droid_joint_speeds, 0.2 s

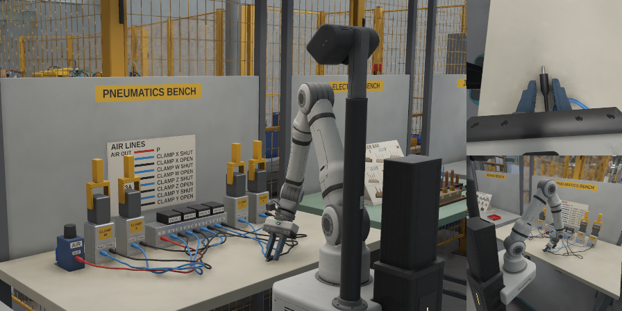R joints 23 26 134 38 44 -155, 385 -35 16, -8 50 -86, 99 16 0, 24. Torso joints 479. Base. Camera -955 1321 633, 74 -65 -15, -66 -75 0

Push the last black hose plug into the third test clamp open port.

[0.00, 0.04, -0.01, 0.01, -0.02, -0.02, 0.78, -0.001, 0.000, 0.000, 0.00]
